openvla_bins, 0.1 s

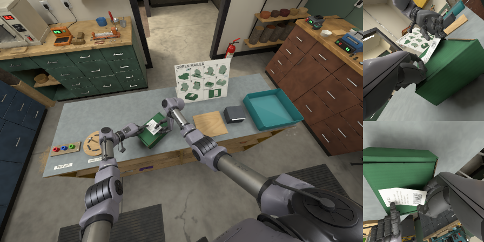R -156 54 805, -88 47 11, 43 66 61, 19, tips 15 30 124, 22 65 125, 5 63 125, -11 41 66, -27 38 59. L -287 71 848, 21 10 97, -69 72 7, 0, tips 33 -79 94, 26 -110 121, 5 -40 64, -11 -37 59, -27 -36 55. Base. Camera 838, 0 -46 -89

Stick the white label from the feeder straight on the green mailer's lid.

130 129 127 128 128 128 52 128 128 128 128 128 128 128 128 128 128 128 128 128 128 128 128 128 128 128 128 128 0 128 128 128 128 128 128 128 128 128 128 128 128 128 128 128 128 128 128
